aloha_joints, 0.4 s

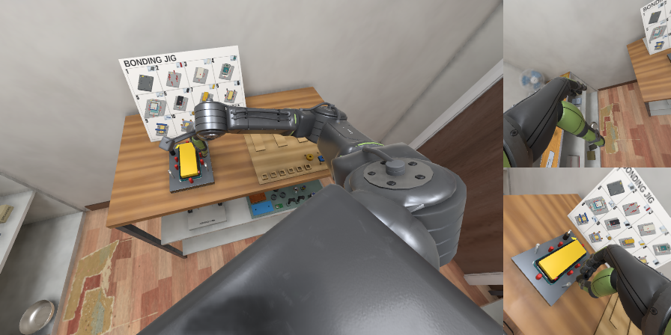R joints 54 40 -61 119 34 -91 65, 475 -137 118, 0 0 -100, 100 -2 0, 9, tips 15 35 124, 23 59 125, 6 59 126, -10 43 56, -22 42 51. L joints 126 70 -74 100 92 -105 31, 402 370 478, 0 0 -100, -100 0 0, 96, tips 15 12 123, 21 -106 124, 4 -106 125, -13 -107 122, -28 -104 102. Torso joints 424. Base. Head -37 56. Camera 79 -41 581, 45 -33 -83, -60 -80 0
[2.191, 1.223, -1.283, 1.754, 1.611, -1.833, 0.534, 1.00, 0.015, 0.012, 0.123, 0.021, -0.106, 0.124, 0.004, -0.106, 0.125, -0.013, -0.107, 0.122, -0.028, -0.104, 0.102, 0.948, 0.701, -1.072, 2.085, 0.585, -1.593, 1.137, 0.10, 0.015, 0.035, 0.124, 0.023, 0.059, 0.125, 0.006, 0.059, 0.126, -0.010, 0.043, 0.056, -0.022, 0.042, 0.051, 0.424, 0.000, 0.000, 0.000, -0.638, 0.981]

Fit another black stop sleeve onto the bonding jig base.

[2.191, 1.224, -1.283, 1.755, 1.612, -1.834, 0.535, 1.00, 0.015, 0.012, 0.123, 0.021, -0.106, 0.124, 0.004, -0.106, 0.125, -0.013, -0.107, 0.122, -0.028, -0.104, 0.102, 1.021, 0.435, -1.126, 1.894, 0.552, -1.586, 1.066, 0.00, 0.016, 0.048, 0.120, 0.022, 0.052, 0.123, 0.006, 0.052, 0.123, -0.010, 0.044, 0.055, -0.021, 0.041, 0.051, 0.424, 0.000, 0.000, 0.000, -0.637, 0.981]
